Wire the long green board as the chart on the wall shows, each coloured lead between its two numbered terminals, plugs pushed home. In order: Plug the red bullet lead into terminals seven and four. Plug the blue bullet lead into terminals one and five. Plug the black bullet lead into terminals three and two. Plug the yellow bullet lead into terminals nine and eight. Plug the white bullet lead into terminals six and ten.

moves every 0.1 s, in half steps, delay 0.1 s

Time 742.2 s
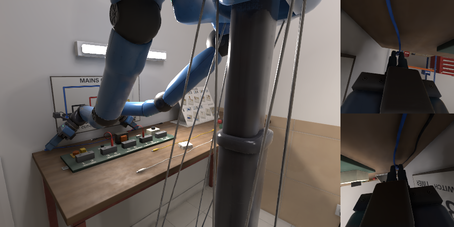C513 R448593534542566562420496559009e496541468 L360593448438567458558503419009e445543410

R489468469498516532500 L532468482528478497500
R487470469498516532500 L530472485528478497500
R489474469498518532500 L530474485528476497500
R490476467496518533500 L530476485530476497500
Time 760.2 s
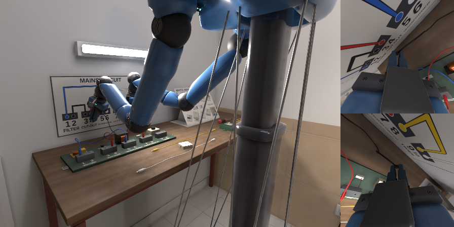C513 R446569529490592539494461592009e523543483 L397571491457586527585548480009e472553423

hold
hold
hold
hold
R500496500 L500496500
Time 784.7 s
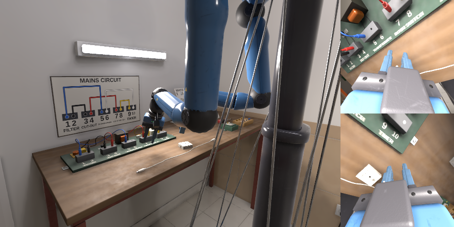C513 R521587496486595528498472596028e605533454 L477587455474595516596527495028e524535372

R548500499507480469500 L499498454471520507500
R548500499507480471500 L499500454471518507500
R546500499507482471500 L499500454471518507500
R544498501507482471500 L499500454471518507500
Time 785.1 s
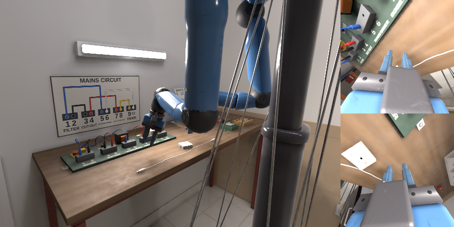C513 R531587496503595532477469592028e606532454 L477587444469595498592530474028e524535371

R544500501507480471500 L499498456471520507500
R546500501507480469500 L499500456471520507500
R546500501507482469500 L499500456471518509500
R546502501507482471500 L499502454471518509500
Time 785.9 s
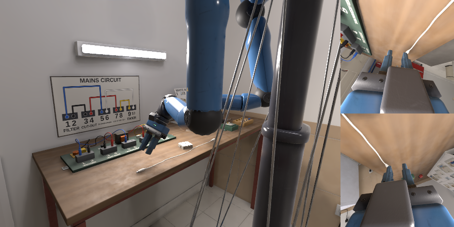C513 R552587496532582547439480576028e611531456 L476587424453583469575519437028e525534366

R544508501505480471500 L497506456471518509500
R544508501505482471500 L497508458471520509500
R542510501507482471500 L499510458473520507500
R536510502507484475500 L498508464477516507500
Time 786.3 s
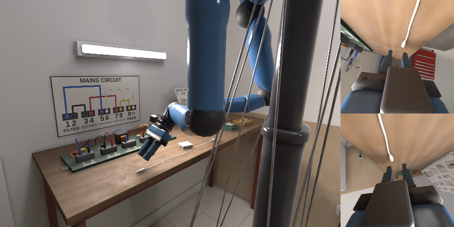C513 R563590497542570558424493564028e616530459 L476589413442570459562506422028e526534360

R528506501504488481500 L497506472481512506500
R516504500503492488500 L498504482488506503500
L499502494496502500500
R502500500 L500500500
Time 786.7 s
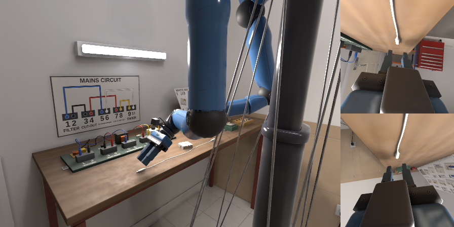C513 R567591497545564562419500559028e617530460 L476590409437564456558500418028e526534359

hold
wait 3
R500500498
hold
hold
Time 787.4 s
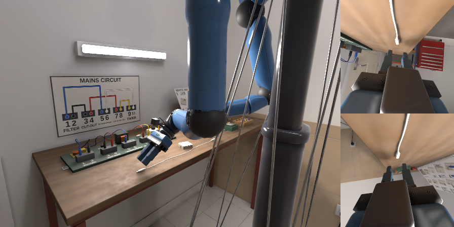C513 R567591497545564562419500559028e617529460 L476590409438564456558500418028e526534359

hold
R494512505498500500500 L498516504500502500500
R491526509 L495530509498504500500
R493528507 L495530507
R496526504 L496526504500502500500
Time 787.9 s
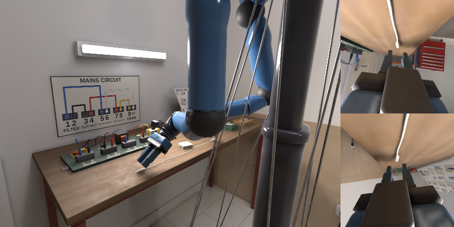C513 R566594498545564562419500559028e614530459 L475594410437564456556499417028e525534361

R498522502 L500522502
R500518500 L502518500
hold
R500502500 L500504500
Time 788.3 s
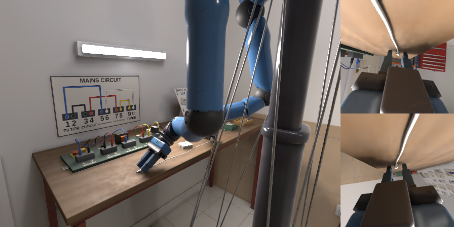C513 R566599498545565562419500559028e613531459 L475599411436564457556499417028e525534362

R500502500
hold
R500502500500500500472 L500504500500500498472
hold
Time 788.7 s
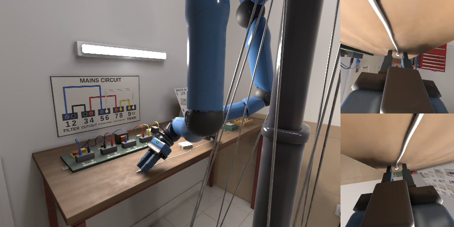C513 R566599498545564562419500559028e613531459 L475599411436564457556500417028e525534362

hold
R500502500498500500500
hold
hold
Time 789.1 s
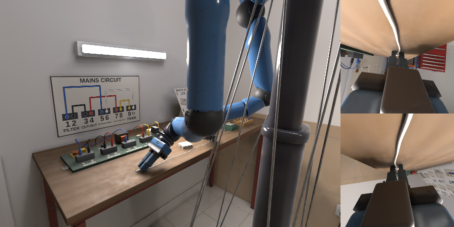C513 R565599498545565562419500559009e613531459 L475599411436564457556500417009e525534362

R502498500 L500500498
R498478496500500502500 L502480502502500500500
R489456495499504506500 L503458508504496500500
R478456498498512514500 L500454518514488498500
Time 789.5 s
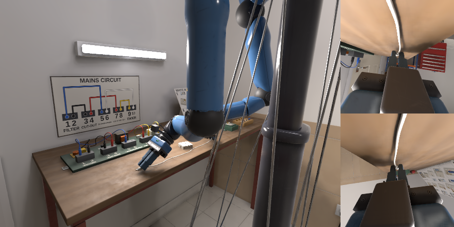C513 R564594498544566561420499560009e614530459 L475594412437565457557501418009e525534361

R468464504496518523500 L493462527524482495500
R462470506497520527500 L489470531528480495500
R460472506497520528500 L490474533528480495500
R460474504495520531500 L492474533528480495500
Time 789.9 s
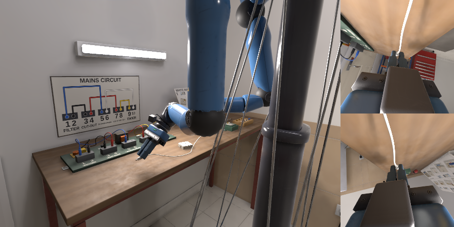C513 R556587499539576553431486571009e612531457 L473587418445575463568514428009e526534363

R460476504495520531500 L494476533530480495500
R460478504497520528500 L496478535530480495500
R460480504497520528500 L496480535528480495500
R458482505495520529500 L496482533528480495500
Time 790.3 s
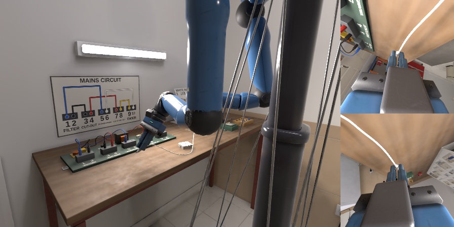C513 R547582500528585545448474581009e609532455 L472582426454584473579525445009e525535367

R458484505495520529500 L496484535530480495500
R458486505495520529500 L496484537530480495500
R458488507495520529500 L496486537529480493500
R458490507495520529500 L496488535529480493500
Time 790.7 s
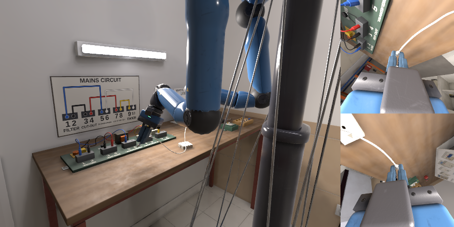C513 R539579501516591538465469588009e606532454 L471579433460590484587532462009e525535369

R458490505495522531500 L496490535530480495500
R458490505495522531500 L496492535530480495500
R458492505497520528500 L496492537530480495500
R458494505497520528500 L494494537530480495500
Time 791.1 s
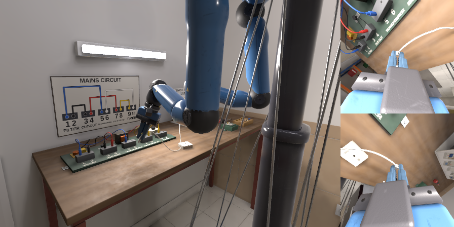C513 R529577502499594533491467594009e603533454 L470577442466594501593534487009e525535370

R456496505495520531500 L494496535529480493500
R456496505495520531500 L492496535529480493500
R458498505495520529500 L490496535530480495500
R458500505495520529500 L488498534528480495500
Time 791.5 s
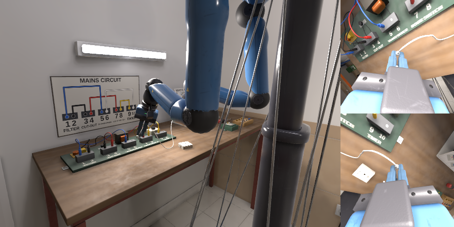C513 R519576503483593531513471595009e602533454 L468576450469593518595530509009e524535371

R456500507495520529500 L488500534528480495500
R456500507495520529500 L486502534530480495500
R456502505495520531500 L484504534529480493500
R456502505497520530500 L479504532529480493500
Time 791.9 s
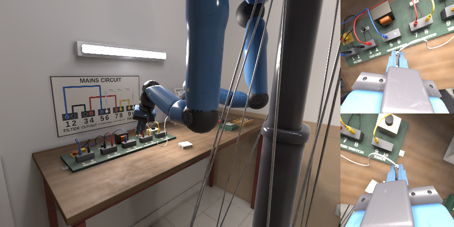C513 R510576504469590531531478593009e601533454 L465576457469590531594523527009e524535371

R458502505497520528500 L477502533530478495500
R458504505495520529500 L475504531530478495500
R456506505495518529500 L473506531528480495500
R460508506497518527500 L473510527526482495500
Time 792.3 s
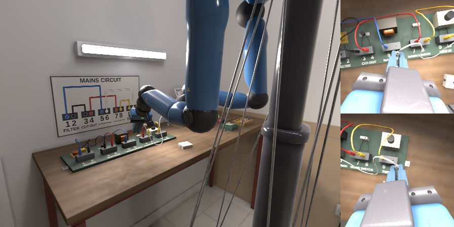C513 R501577505455583535549490587009e601533454 L460577464467583545588510546009e524535372

R466512506496516523500 L476514523522484498500
R478522502498510516500 L486522516516490498500
R490530501499504508500 L493530509508496499500
R498522500 L496520502504498500500
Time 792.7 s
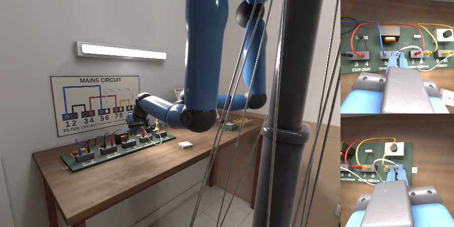C513 R494582506447576538558500581009e600534455 L455582468464577553583501555009e524535373

hold
hold
hold
R502504498 L502504500
R502508498500502500500 L500506498502500500500
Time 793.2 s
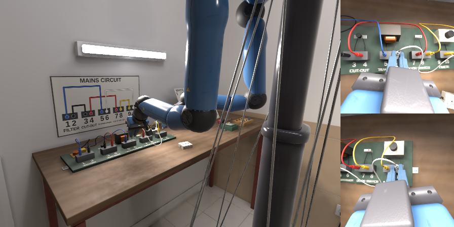C513 R494583506447576538558500581009e599534455 L455584469464576554583500556009e523535373

R502508500 L500508498
R500510500 L500510500
R500516500 L500514500
R500520500 L500520500
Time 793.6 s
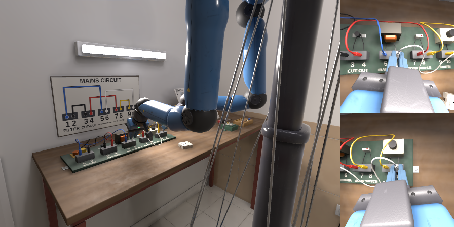C513 R494586506447576538559500581009e599534455 L455586468464576555583499556009e524535372

R500526500 L502528500
R500532500 L502534500
R500530500 L502532500
R500520500 L500520500
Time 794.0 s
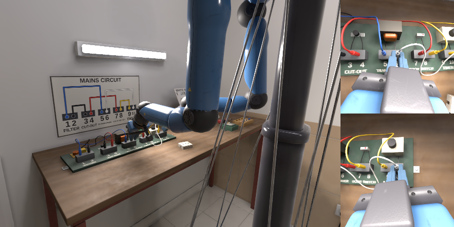C513 R494588506446574540559500581009e599534455 L455588468462574556583500556010e524535372

R502508498 L500510500
R502498498 L502498500
R500494498 L502496500
hold
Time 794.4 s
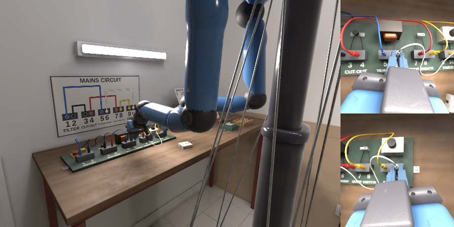C513 R494588506447576538559500581009e599534455 L455588468464576554583499556010e524535372

hold
R500494498500498502519 L502496500500500502518
hold
R502494498500500502500
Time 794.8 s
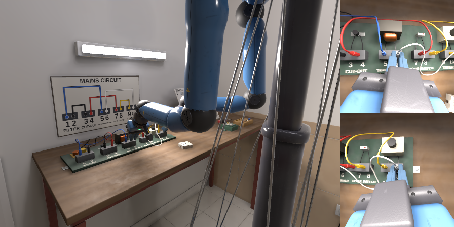C513 R494588506448576538559500581009e599534455 L455588469463576554583500556010e524535373

hold
L502500496
hold
R502500500 L502498498
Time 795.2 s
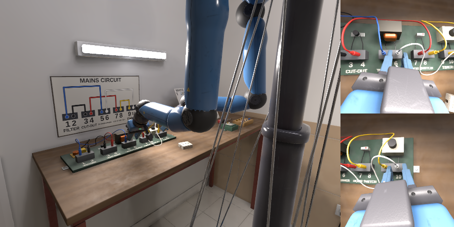C513 R494587506447576538559501581028e600534455 L455588468463576554583500556028e524535372

R515488490 L508486485
R530472481500502498500 L517472468500500498500
R546452479 L519450454
R556434480 L518432444
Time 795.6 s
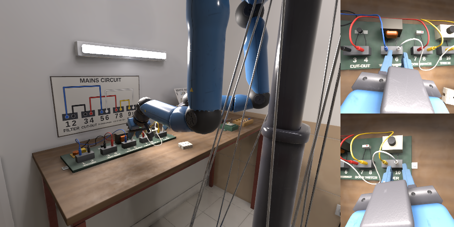C513 R500581503448576538559500580028e606532453 L458581462464576554583499556028e528534367

R559426483 L513424440498500500500
R555428488 L510428445
R544442493 L505442457
R530458495 L503458472
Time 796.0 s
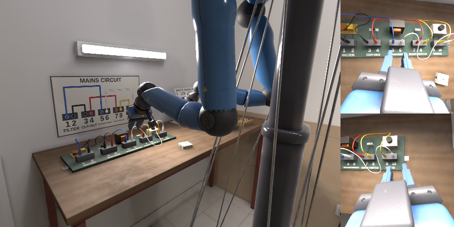C513 R513566500448576538559500581028e617529448 L461566450464576554583500556028e535533360

R514478498 L500478486500500500500
R504494500
hold
L500500500
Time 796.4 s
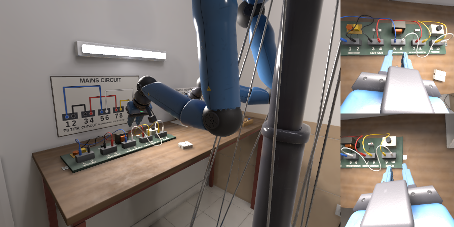C513 R514563499448576538559500581028e619528447 L461563448464576554583500556028e536533360

hold
hold
hold
hold
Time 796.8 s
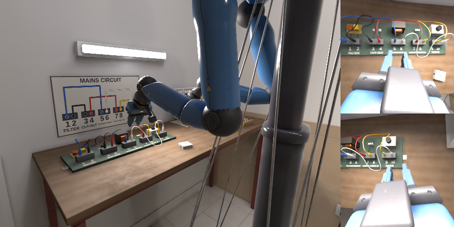C513 R514563499448576538559500580028e619528447 L461563448464576554583500556028e536533359

hold
hold
hold
hold
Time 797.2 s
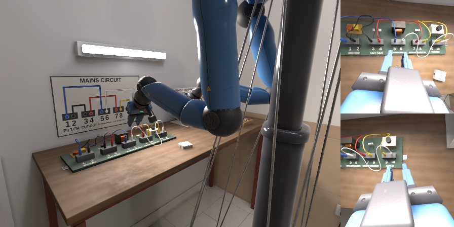C513 R514563499448576538559500580028e619528447 L461563448464576554583500556028e536533359

done
